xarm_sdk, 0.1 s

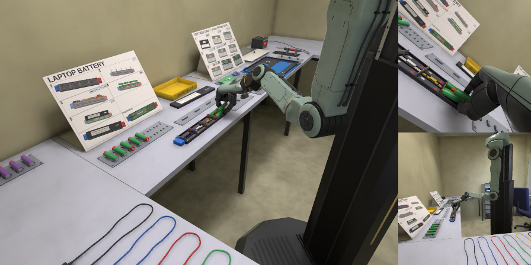R 241 -473 793, 11 -23 -97, 67 -70 24, 4, tips 19 40 148, 21 72 150, 8 54 76, -13 52 67. Base. Camera 509 555 1334, -13 -84 -54, -99 16 -2
arm.set_servo_cartesian([241.0, -472.7, 793.5, 165.9, 4.2, 42.6])
arm.set_gripper_position(29)
arm.move_thumb(19.0, 39.9, 148.0)
arm.move_index(21.2, 71.6, 150.2)
arm.move_middle(8.5, 54.3, 75.9)
arm.move_ring(-13.4, 52.0, 67.4)
base.move(0.0, 0.0, 0.0)

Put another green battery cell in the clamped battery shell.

arm.set_servo_cartesian([241.7, -473.5, 793.4, 165.9, 4.2, 42.6])
arm.set_gripper_position(0)
arm.move_thumb(21.0, 47.9, 146.0)
arm.move_index(22.7, 63.1, 147.7)
arm.move_middle(8.4, 53.4, 76.3)
arm.move_ring(-13.4, 52.1, 67.5)
